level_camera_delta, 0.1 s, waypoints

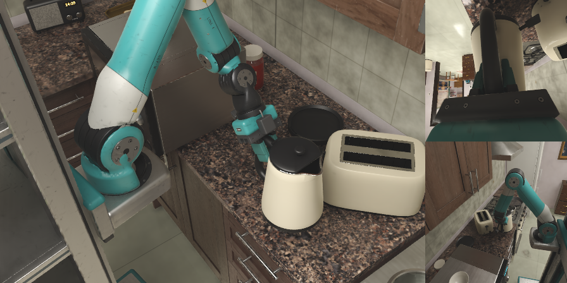R 71 800 787, 34 83 -43, 78 0 62, 22. Camera 1014, -5 69 72, 100 8 0

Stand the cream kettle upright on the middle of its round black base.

R493481518497494498478
